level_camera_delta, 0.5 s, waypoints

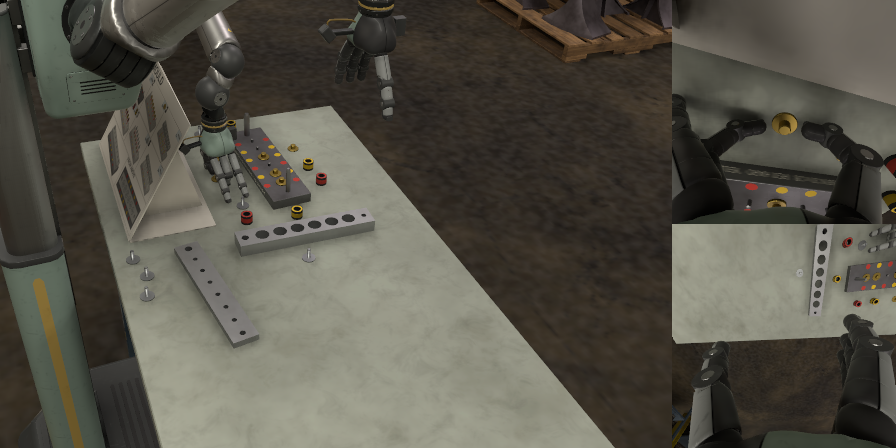R 89 591 1172, 0 100 0, -41 0 91, 126, tips 0 -75 145, 23 74 147, 0 74 147, -23 74 147. L -234 1007 1493, 1 100 0, -55 0 83, 36, tips 0 28 129, 23 -102 129, 0 -26 130, -23 -103 129. Base. Camera 1008, 3 60 80, 100 -6 0

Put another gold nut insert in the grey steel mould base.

R500500500500500500500 L500501500500500500476t500490500i500500500m500511500r500499499 B500500500
